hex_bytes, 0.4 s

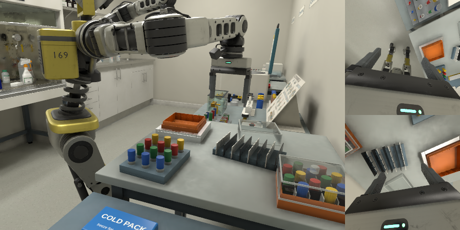R 179 153 746, 0 100 0, -84 0 54, 96. L -25 11 1163, 0 100 0, 51 0 -86, 110. Base. Camera 337, 1 28 96, 100 -3 0

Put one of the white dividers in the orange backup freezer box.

7EB81EBF28008077E9BA2800800800800800800000800800800
